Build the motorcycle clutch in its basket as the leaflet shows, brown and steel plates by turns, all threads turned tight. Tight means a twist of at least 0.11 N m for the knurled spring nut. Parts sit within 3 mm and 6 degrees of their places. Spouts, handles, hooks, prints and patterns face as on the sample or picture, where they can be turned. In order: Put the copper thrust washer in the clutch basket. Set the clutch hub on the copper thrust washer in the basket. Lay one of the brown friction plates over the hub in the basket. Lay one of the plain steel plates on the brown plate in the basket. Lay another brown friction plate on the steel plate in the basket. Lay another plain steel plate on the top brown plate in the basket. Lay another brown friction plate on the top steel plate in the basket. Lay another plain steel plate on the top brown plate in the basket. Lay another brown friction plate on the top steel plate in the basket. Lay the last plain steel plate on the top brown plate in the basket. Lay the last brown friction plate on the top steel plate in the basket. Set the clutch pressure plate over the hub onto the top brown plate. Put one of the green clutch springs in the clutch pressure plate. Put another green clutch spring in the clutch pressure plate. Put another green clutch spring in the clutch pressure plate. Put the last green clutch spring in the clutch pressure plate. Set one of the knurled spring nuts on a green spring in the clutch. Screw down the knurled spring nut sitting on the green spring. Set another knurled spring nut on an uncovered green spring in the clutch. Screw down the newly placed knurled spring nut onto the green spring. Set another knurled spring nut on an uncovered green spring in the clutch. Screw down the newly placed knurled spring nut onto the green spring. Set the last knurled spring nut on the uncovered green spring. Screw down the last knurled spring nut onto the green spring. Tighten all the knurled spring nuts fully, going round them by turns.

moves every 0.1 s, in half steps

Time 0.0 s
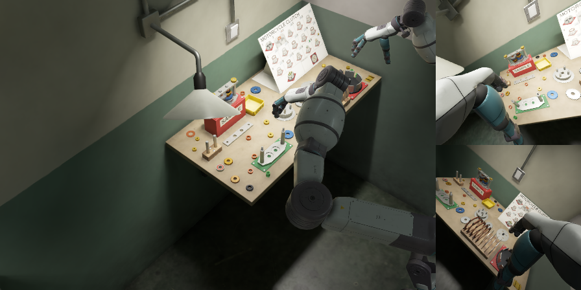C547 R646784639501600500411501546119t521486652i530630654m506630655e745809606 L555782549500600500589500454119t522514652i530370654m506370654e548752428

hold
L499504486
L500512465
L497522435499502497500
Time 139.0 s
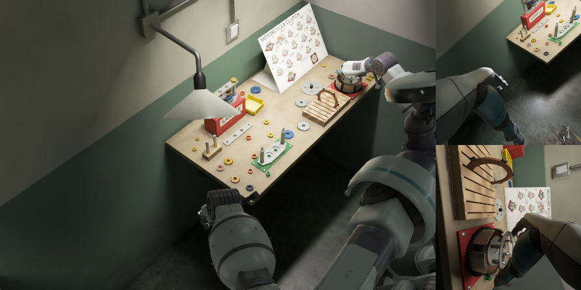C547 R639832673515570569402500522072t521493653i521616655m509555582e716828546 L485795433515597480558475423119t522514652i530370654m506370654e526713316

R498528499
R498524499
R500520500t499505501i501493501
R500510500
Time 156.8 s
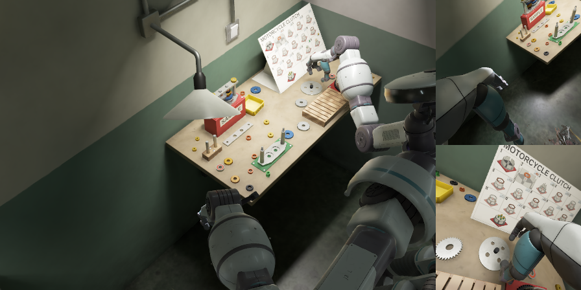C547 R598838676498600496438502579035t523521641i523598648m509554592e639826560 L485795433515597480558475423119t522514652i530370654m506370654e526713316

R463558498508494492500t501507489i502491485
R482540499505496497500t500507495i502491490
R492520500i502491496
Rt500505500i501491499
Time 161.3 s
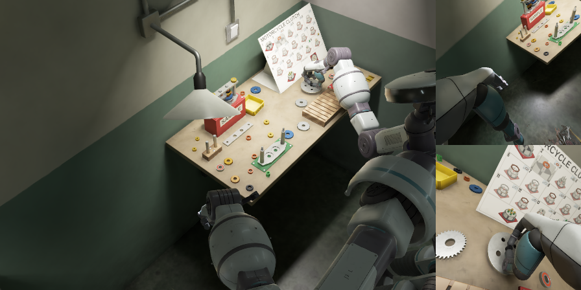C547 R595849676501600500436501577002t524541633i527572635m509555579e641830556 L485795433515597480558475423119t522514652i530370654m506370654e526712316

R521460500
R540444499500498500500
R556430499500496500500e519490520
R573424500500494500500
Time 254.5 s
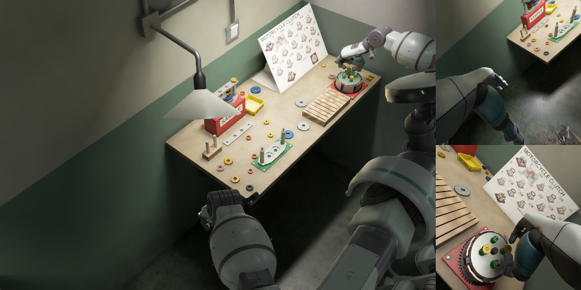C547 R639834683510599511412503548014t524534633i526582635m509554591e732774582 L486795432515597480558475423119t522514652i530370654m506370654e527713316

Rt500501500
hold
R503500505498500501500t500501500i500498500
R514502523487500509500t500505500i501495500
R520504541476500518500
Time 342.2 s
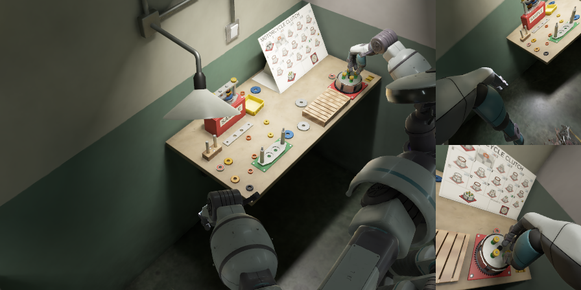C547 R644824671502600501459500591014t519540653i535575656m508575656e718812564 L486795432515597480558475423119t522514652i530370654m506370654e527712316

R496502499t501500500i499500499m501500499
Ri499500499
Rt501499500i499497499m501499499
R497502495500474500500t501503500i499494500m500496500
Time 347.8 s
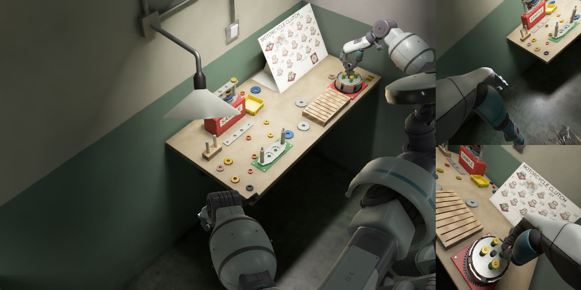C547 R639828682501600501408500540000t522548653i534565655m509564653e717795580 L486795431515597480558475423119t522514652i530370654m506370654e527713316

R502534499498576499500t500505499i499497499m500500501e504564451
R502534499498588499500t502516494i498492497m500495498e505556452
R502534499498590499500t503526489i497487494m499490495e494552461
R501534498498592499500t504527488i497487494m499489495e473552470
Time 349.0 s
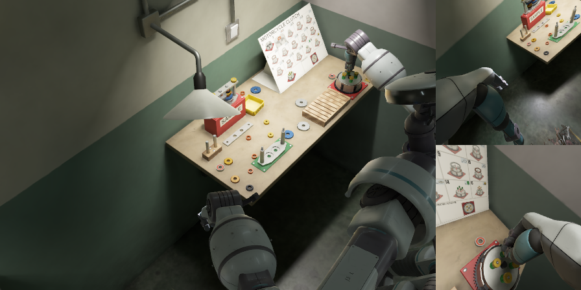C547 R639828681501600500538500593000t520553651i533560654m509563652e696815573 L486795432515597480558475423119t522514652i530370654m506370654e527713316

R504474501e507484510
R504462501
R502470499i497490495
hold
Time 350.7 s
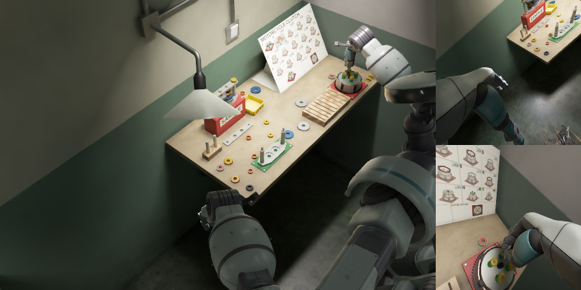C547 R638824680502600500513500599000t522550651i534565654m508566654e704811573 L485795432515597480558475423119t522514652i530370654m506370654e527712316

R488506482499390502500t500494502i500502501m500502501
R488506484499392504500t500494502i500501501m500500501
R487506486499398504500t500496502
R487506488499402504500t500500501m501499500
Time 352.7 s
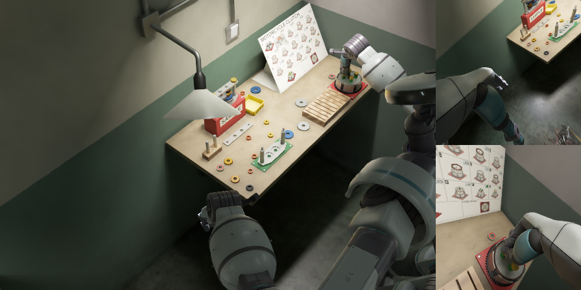C547 R632828674500600500530500595000t518553651i532556652m507564652e696817571 L485795432515597480558475423119t522514652i530370654m506370654e527713316

R504524499
R506508500
R506490500
R504472499500502500500
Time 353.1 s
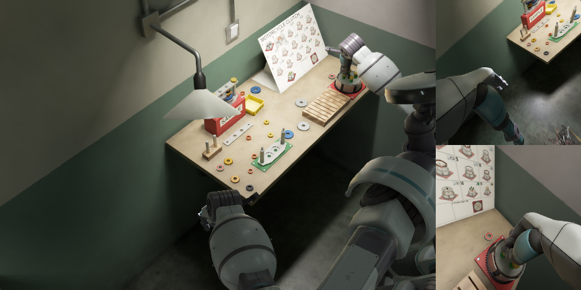C547 R632828674501600499538500593000t519553651i533558653m508562653e694817572 L486795432515597480558475423119t522514652i530370654m506370654e527713316

R504462499
Ri498492496
hold
R500502500
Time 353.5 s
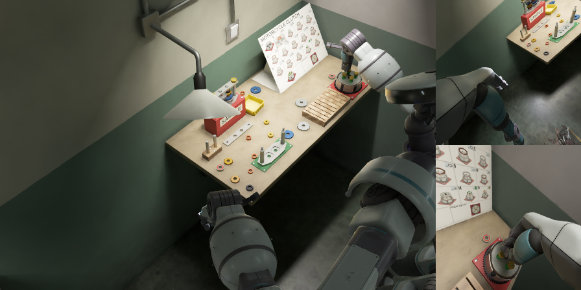C547 R632823674501600500538500592000t519553651i533558653m508562653e693816573 L486795432515597480558475423119t522514652i530370654m506370654e527713316

hold
R506502502500484500500
R518504501500440500500
R531506501500406500500t505518492i498495497m499492496
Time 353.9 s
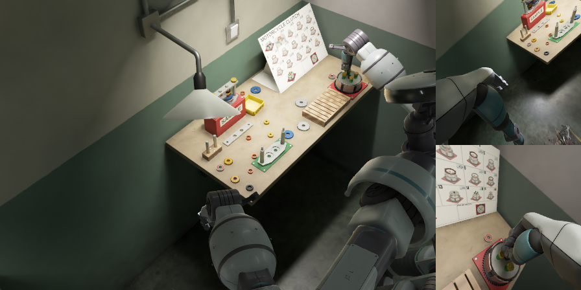C547 R633824674501600500520500598000t519553651i533558653m508562653e700815571 L485795432515597480558475423119t522514652i530370654m506370654e527713316

R538506498500394500500t505510495i500499499m500495498
R537506500501394502500t504503498i501502501m500499500
R533506501501402504500t503496501i502505502m501502502
R529508502499408502500t502496500m500503501
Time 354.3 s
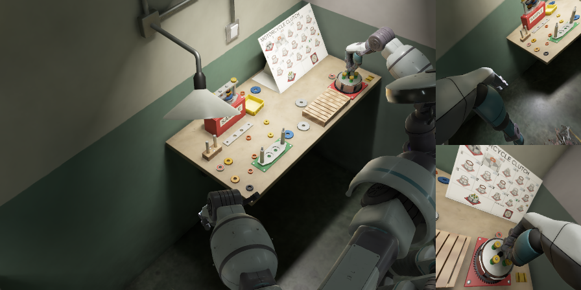C547 R641825674502600501447500584000t521551651i534561654m508563654e721806568 L486795432515597480558475423119t522514652i530370654m506370654e527712316

R527506501499410502500m500502501
R529506502499412502500t501500500m500500499e509460527
R527508501498422501500t502512496i498494497m500494497
R516518502498454501500t503522492i496489495m499489494
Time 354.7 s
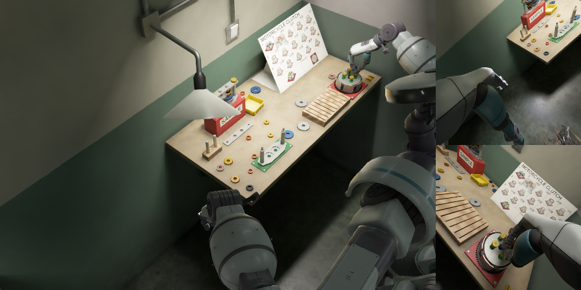C547 R646826674502600501407501536000t522551651i535563654m508563653e725797573 L486795432515597480558475423119t522514652i530370654m506370654e527713316

R506524502496486501500t503523490i496488495m499489494
R498530499496506501500t502514495i498493497m500494497
R498530499498522499500t502516494i497490496m501494497
R498532499500552500500t503519492i496488495m501493496
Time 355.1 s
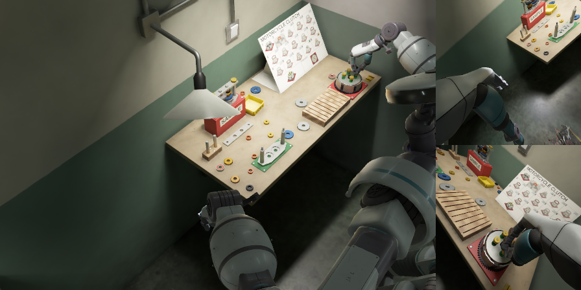C547 R647828674501600500407501537000t522556650i535563654m507560652e725798573 L486795432515597480558475423119t522514652i530370654m506370654e527713316

R498532499500578500500t503519492e516544452
R498532501500588500500m500492496e503552453
R495532503500590500500t503519492e486554463
R495530505500592500500t503517493i495489496e468556472
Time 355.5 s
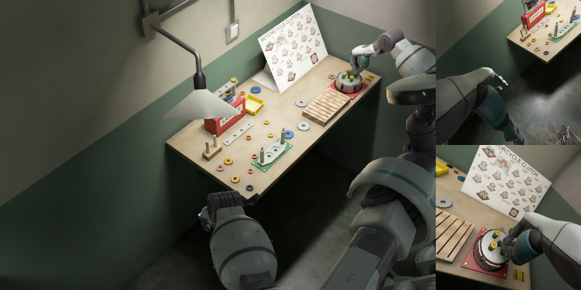C547 R647829674501600500445501583000t521556650i535560653m507559652e726806566 L486795431515597480558475423119t522514652i530370654m506370654e527713316

R495528505500598500500e447556483
R496526507500604500500t504518492e424554495
R495526509501608498500t505519492i496493496m501490495
R497526510501594498500t505519492
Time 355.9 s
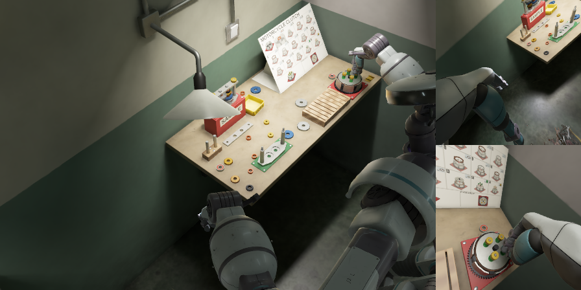C547 R647829673500600499516500599000t519557649i533556652m506562653e711816565 L486795431515597480558475423119t522514652i530370654m506370654e527713316

R497526510501554498500
R499518510i497495497
R503502511
R503486511
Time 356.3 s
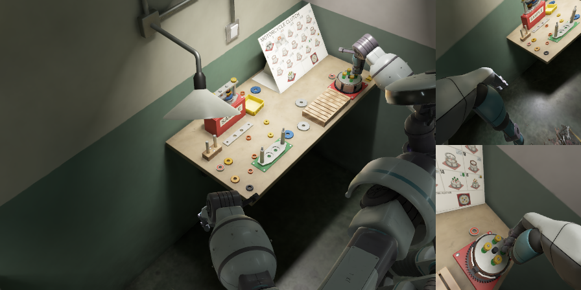C547 R646829673502600499537500593000t519559649i533557652m507565654e704817567 L486795431515597480558475423119t522514652i530370654m506370654e527713316

R503468511
R504458509m501486493
R504464507
hold
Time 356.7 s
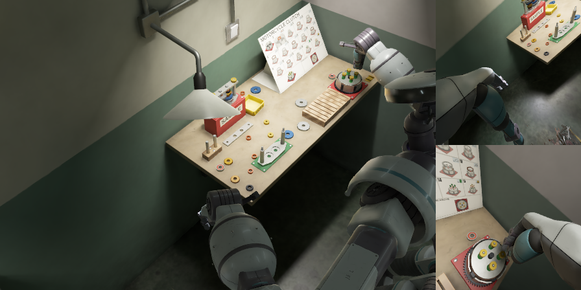C547 R647823675501600500538500592000t521559649i534562653m509563654e704815570 L486795432515597480558475423119t522514652i530370654m506370654e527713316

Ri497489495
hold
Rt503511495i497492497m497490495
R500500500500498500500t502506497i498495498m497493496
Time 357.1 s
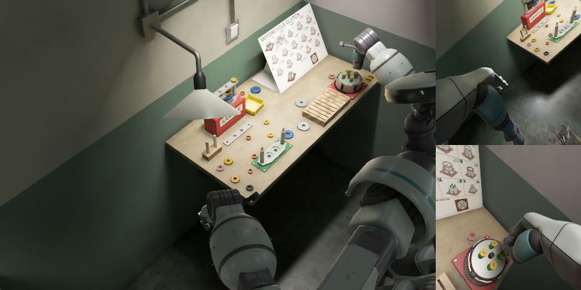C547 R646823675501600500538500592000t521559649i535561654m509563654e703816570 L486795432515597480558475423119t522514652i530370654m506370654e527713316

R496502505500464500500t502501498i499498499m498497497
R488506511500420500500t501491501i501506501m499505500
R487508515500396500500t500482503i503513503m500512502
R489506518501394502500t500480504i501513503m500513503
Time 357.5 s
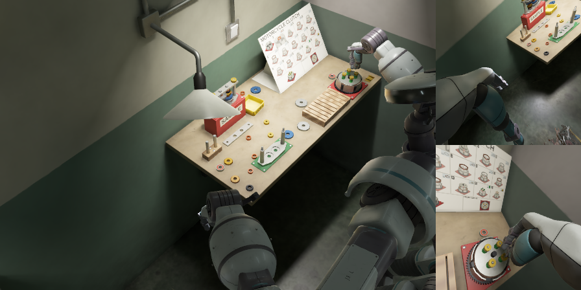C547 R644824676503600499491501600000t521554649i535567655m506567654e714811568 L486795432515597480558475423119t522514652i530370654m506370654e527713316

R492504512501424504500t500486503i500510501m501509502
R496500505501466504500i499504499m501503500
R498500501t500499501i499501499m501500499
Rt500500501m501499499
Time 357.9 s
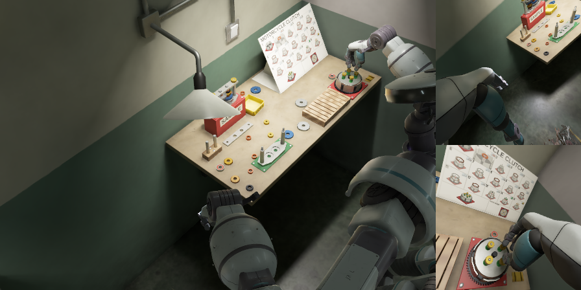C547 R643825678501600500458500591015t521540652i535576655m507576655e719807569 L486795432515597480558475423119t522514652i530370654m506370654e527713316

Rt500498501i499498500
R496502505500474500500t500501500i499494500m501495500
R491506510500436500500t500504500i499493500
R487506515500414500500t501504500i499493499m501494499
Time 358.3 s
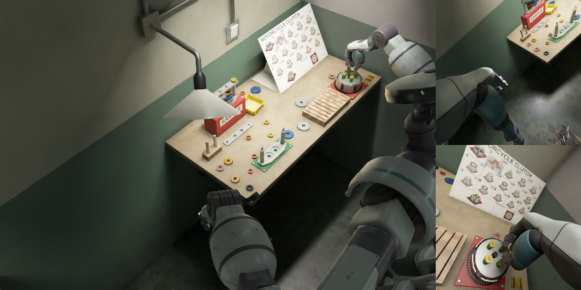C547 R642825679501600500439500579011t521541653i534571655m509572655e720804571 L486795432515597480558475423119t522514652i530370654m506370654e527713316

R487508515500408500500t501504500i500493499m500494499
R487508515499410502500t500504500m500494499e474448553
R491514510498440501500e474466538
R498520506t500504500
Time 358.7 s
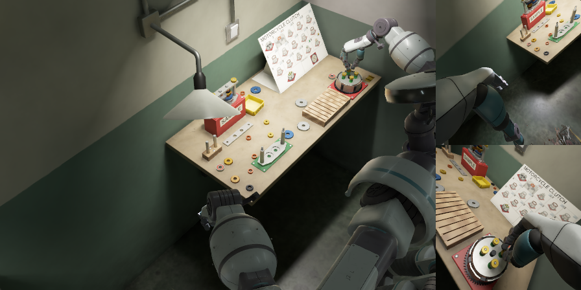C547 R639827682501600501405501532000t521545653i534564654m509565654e717794581 L486795432515597480558475423119t522514652i530370654m506370654e527713316

R500528500498502499500t500504500
R502530499498514499500t500504500
R501532498498542499500t500505500e488558463
R502534499498574499500t501504499i499498500e482584445
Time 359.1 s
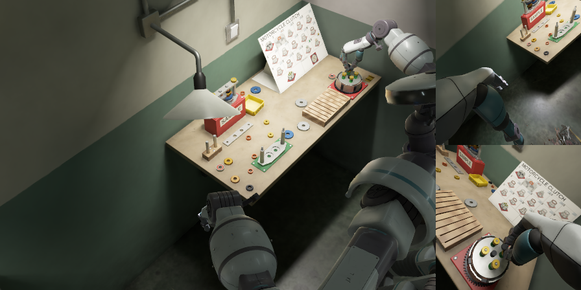C547 R639828682501600501410500544000t520548653i534564654m509564653e715799578 L486795431515597480558475423119t522514652i530370654m506370654e527713316

R502534499498592499500t503515494i498493497m499495498e489574445
R502534499498596499500t506525490i497488495m499489496e488560455
R501532498498598499500t506527488i497488494m499488495e470556466
R501532496498602499500i497489495e446554476
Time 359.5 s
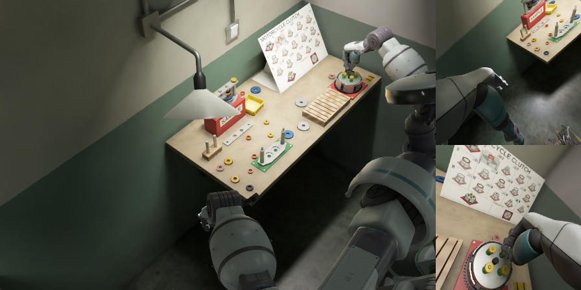C547 R639829682500600501458499591000t517551652i534559653m509565652e711811570 L486796432515597480558475423119t522514652i530370654m506370654e527713316

R499532496498608499500
R499532496498610499500
R499530496496594499500
R500532494496554499500
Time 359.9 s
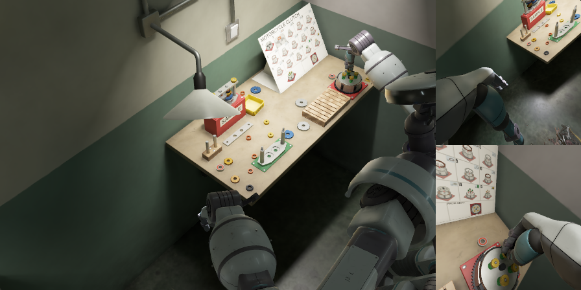C547 R639828682500600502530498595000t511552651i531552649m511570653e694818570 L485796432515597480558475423119t522514652i530370654m506370654e527713316

R502526494
R504510495t514525490i500500501
R504494495
R504476495t510520492i499499500m496482493
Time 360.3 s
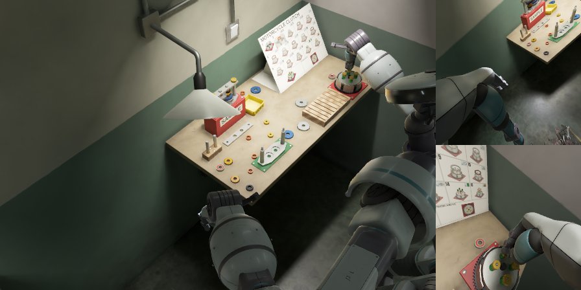C547 R639827682501600501537499593000t515556650i531552650m511570655e691818571 L486795432515597480558475423119t522514652i530370654m506370654e527713316

R501466496i499499498
R500476500m497482492
R500494500t510521491i500499499
hold
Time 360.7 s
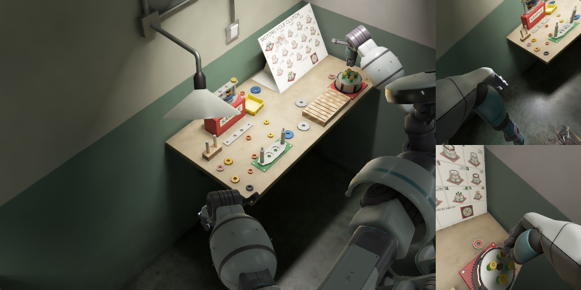C547 R639823681501600500538499592000t515556650i531553649m509569656e691817572 L486795432515597480558475423119t522514652i530370654m506370654e527713316

hold
Rt509520492i499499500m498483492
Rt509514494i501502501m498486494
R493504494500480500500t509509496i502505502m499490495
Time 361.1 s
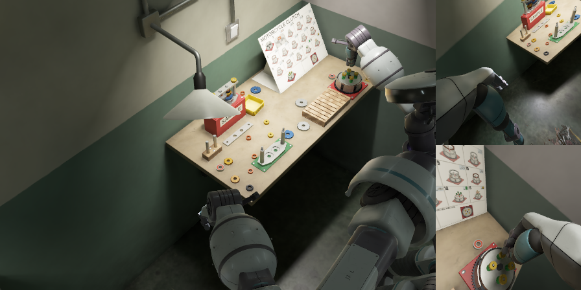C547 R639823682501600500538499592000t515556650i531553650m509569656e691817573 L486795432515597480558475423119t522514652i530370654m506370654e527712316

R487508486500456500500t508496499i503512503m500499497
R486508484500444500500t506485502i504515503m500506499
R488508484499442502500t505483503i504516504m500507500
R491504489499460502500t504486503i504514503
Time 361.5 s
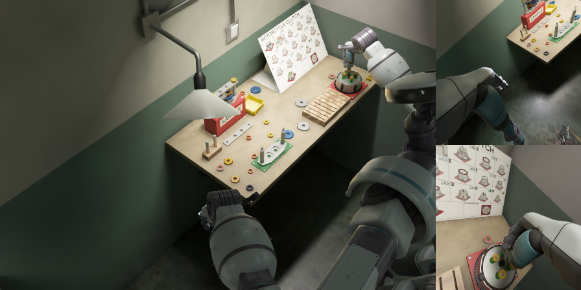C547 R636824678501600500502500600004t521545651i535567653m509573655e700817570 L486795432515597480558475423119t522514652i530370654m506370654e527712316

Rt501494501i500508501
R498502499499496502500t500499501i499505501m500500499
Rm500499500
R500500500500498500500t500499501i499499501m500498500
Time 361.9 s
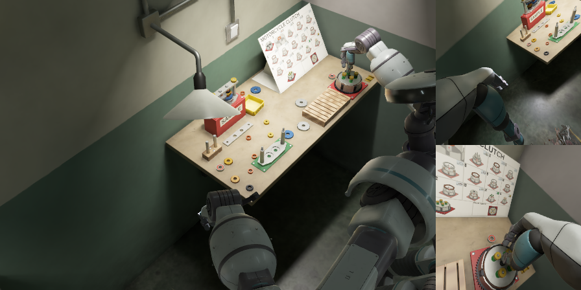C547 R636825678501600500495500600015t521540653i535575655m509575655e702817569 L485795432515597480558475423119t522514652i530370654m506370654e527713316

R495502495500480500500t500502500i499495500m500495500
R489506487500456500500t500504500i499493500m500494500
R486508484500444500500t500505500i499492499m500494499
R486508484500442500500t500504500i500493499m500494499
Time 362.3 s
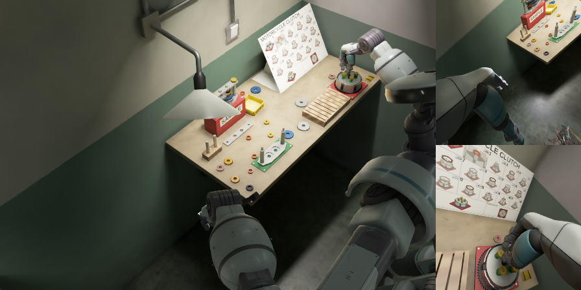C547 R634826676501600500469500595006t521543653i534569655m509570655e707815568 L486795432515597480558475423119t522514652i530370654m506370654e527713316

R491514489499460502500t500504500m500495499
R497524497t500504500i500498500m500496500
R498530499498502501500t500504500
R499530498498512499500t500504500
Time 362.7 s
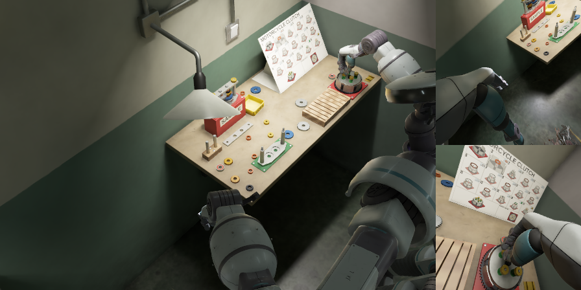C547 R632828675501600501454500589000t521547653i534564655m509563653e709814568 L486795432515597480558475423119t522514652i530370654m506370654e527712316

R499534496498544499500t500505500
R499534496498582499500t501509497i499496499m500498500
R499534498496604499500t503519492i498491496m499492497
R496534499496610499500t505529487i496485494m498486494
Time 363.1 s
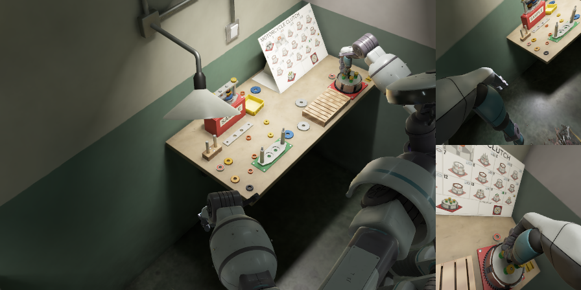C547 R632828675500600501503499600000t519550653i533561654m509566653e698820567 L486795431515597480558475423119t522514652i530370654m506370654e527713316

R497532497498580499500
R500532494498538499500i497491496
R502518494t510527489
R504502495
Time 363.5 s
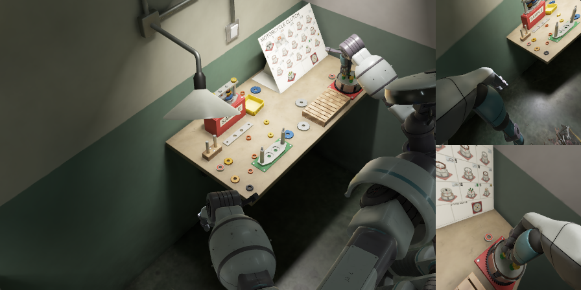C547 R632828675500600502538498592000t516552652i532558653m506564652e687822568 L485796432515597480558475423119t522514652i530370654m506370654e527713316

R503484497
R503466497
R503464497
Ri499493496
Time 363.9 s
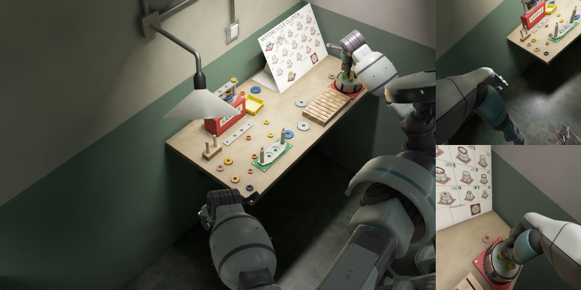C547 R632823674500600501539499592000t517553651i531558653m506564654e686821570 L486795432515597480558475423119t522514652i530370654m506370654e527713316

R500500500498500499500
hold
hold
Rt507523490
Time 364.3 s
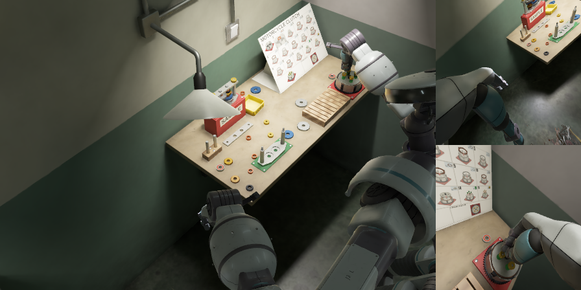C547 R632823674501600500539500592000t518554651i533558652m506564654e686820570 L486795432515597480558475423119t522514652i530370654m506370654e527712316

R504500495500490500500t507522490
R512504487500460500500t506515494i499497499m501491496e561500484
R522510481500434500500t505508497i500500501m501495498
R527512479500422500500t505500499i501503501m502499499
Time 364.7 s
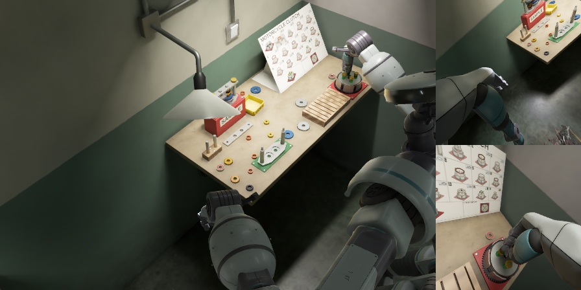C547 R634824672502600500513500599000t519554651i533559653m507564654e697820567 L485795432515597480558475423119t522514652i530370654m506370654e527713316

R527510479500420500500t504496500i501504501m501500500
R525510478499420502500
R520512481499430502500i501503501
R513518491499460504500t502501500m500499500
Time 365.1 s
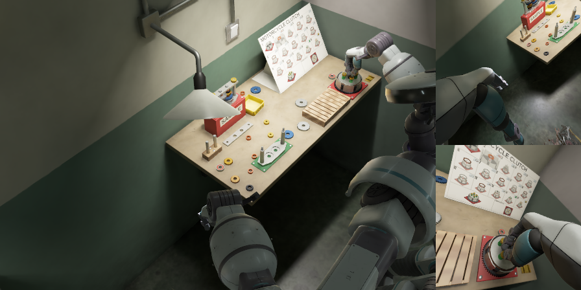C547 R639826667502600501458500591000t521550651i534563654m508565654e715817562 L486795432515597480558475423119t522514652i530370654m506370654e527712316

R504526499t502512496i499495498m500494497
R500530500498506501500t504522491i497489495m499489494
R501532498498524499500t504525490i496487495m499489495
R501532498498562499500
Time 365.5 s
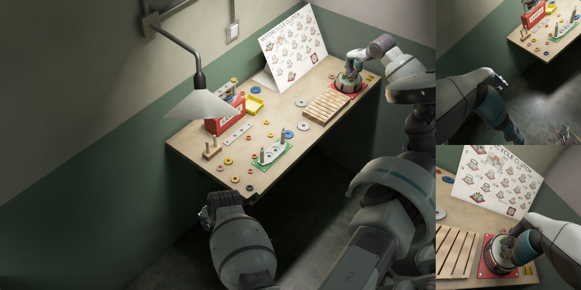C547 R640829667501600501459500591000t521551651i534560653m507562652e715818561 L486795432515597480558475423119t522514652i530370654m506370654e527712316

R500532500498596499500t505525490
R498530501498612499500
R498528501498602499500t506526490i496491496
R499528502499560498500
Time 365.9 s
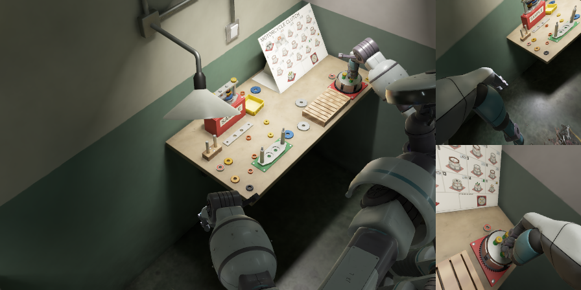C547 R639829667500600500529500596000t519552651i534558653m506562651e696825561 L486795431515597480558475423119t522514652i530370654m506370654e527713316

R499524502501522498500m501490496
R503508503
R503490503
R503474505
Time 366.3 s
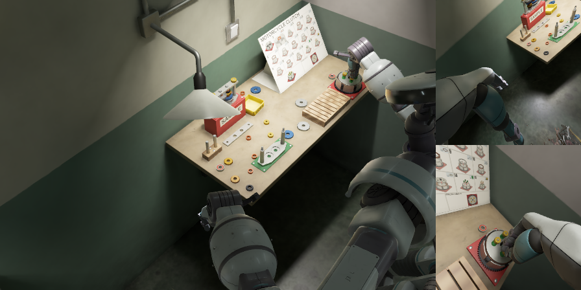C547 R639828667501600500537500593000t519555651i534559653m507565653e693825562 L486795432515597480558475423119t522514652i530370654m506370654e527713316

R501464502i496490495
R501472498500502500500i497490495m500488494
hold
hold
